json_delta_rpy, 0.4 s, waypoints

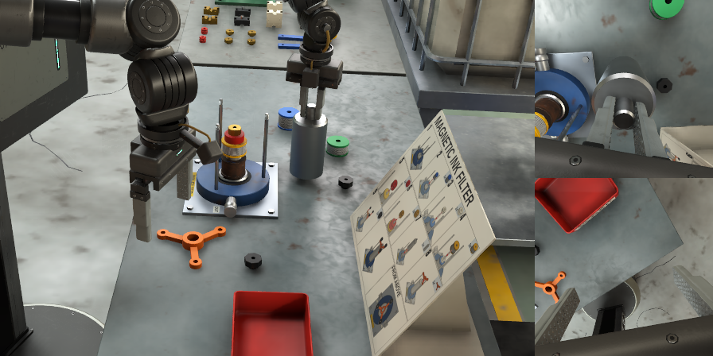R 565 -265 282, 0 0 -100, 0 -100 0, 110. L 578 353 169, 0 0 -100, 99 11 0, 22. Base. Camera 1045 -1108 947, -30 79 -53, 92 39 5

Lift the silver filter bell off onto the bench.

{"right": {"position": {"x": -1.3, "y": -1.0, "z": 0.7}, "rotation": {"roll": 0.1, "pitch": -0.1, "yaw": 0.0}}, "left": {"position": {"x": -1.4, "y": -1.4, "z": -17.0}, "rotation": {"roll": -0.1, "pitch": 0.1, "yaw": -2.2}, "grip": 0.00}}
